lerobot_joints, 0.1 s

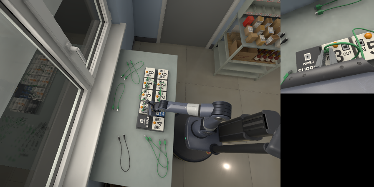R joints 8 19 95 9 31 -14, 572 -55 843, 59 0 -81, 0 -100 0, 15. Torso joints 277. Base. Camera 559 245 1935, 5 -38 -93, -99 -13 -1
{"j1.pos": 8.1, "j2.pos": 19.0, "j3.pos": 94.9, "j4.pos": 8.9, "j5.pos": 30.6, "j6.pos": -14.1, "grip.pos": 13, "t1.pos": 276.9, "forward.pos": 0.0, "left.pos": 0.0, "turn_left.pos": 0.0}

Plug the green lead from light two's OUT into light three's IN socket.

{"j1.pos": 8.1, "j2.pos": 20.1, "j3.pos": 95.4, "j4.pos": 9.1, "j5.pos": 29.6, "j6.pos": -14.4, "grip.pos": 0, "t1.pos": 276.2, "forward.pos": 0.0, "left.pos": 0.0, "turn_left.pos": 0.0}
